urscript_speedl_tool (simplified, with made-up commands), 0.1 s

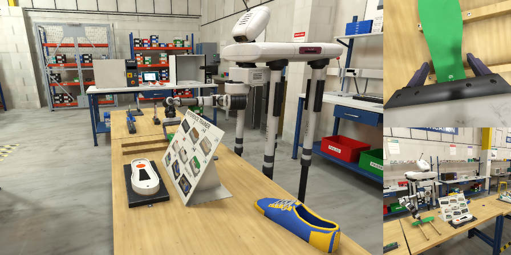R -116 474 1423, 15 91 -38, -93 1 -36, 92. Base. Camera 513, 0 28 96, 100 1 0

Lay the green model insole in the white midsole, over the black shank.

speedl(in_tool([-0.001, 0.002, 0.006, 0.00, 0.00, 0.00]), a=5)
rq_move(43)
set_base([0.000, 0.000, 0.00])
